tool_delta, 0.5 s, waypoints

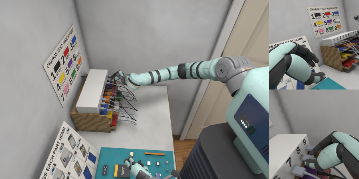R -140 681 766, -83 55 9, 10 -2 99, 4, tips 13 27 105, 13 51 105, 6 37 57. L 5 667 265, -16 69 70, 84 47 -26, 26, tips 13 -20 104, 18 -58 105, 4 -58 105. Base. Camera 875, 0 71 70, 100 0 0

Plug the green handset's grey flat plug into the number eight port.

R501499502500500500496t502507498i501492497m500500498 L500500500500500500501t500500500i500500500m500500500 B500500500
